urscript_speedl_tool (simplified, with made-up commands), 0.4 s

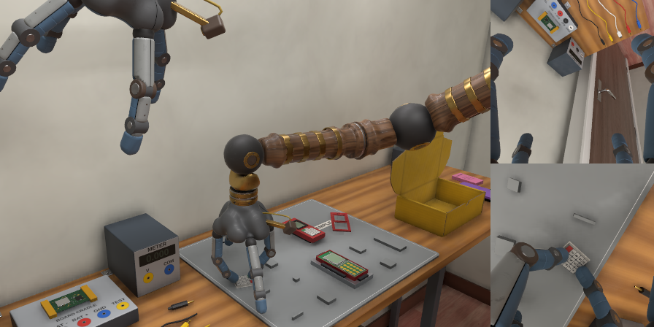R 0 577 878, 0 100 0, -96 0 -27, 22, tips 0 -21 179, 135 0 166, 0 20 179, -135 0 166. L -201 104 573, -48 87 14, 64 45 -62, 195, tips 0 110 179, 110 0 179, 0 -110 179, -110 0 179. Camera 606, 0 34 94, 100 -1 0

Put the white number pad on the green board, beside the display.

right: speedl(in_tool([-0.001, -0.001, -0.024, 0.00, 0.00, -0.04]), a=5)
right: rq_move(246)
right: set_thumb([0.000, 0.000, 0.000])
right: set_index([-0.002, 0.000, 0.002])
right: set_middle([0.000, 0.000, 0.000])
right: set_ring([0.004, 0.000, 0.000])
left: speedl(in_tool([0.000, 0.000, 0.000, 0.00, 0.00, 0.00]), a=5)
left: rq_move(0)
left: set_thumb([0.000, 0.000, 0.000])
left: set_index([0.000, 0.000, 0.000])
left: set_middle([0.000, 0.000, 0.000])
left: set_ring([0.000, 0.000, 0.000])
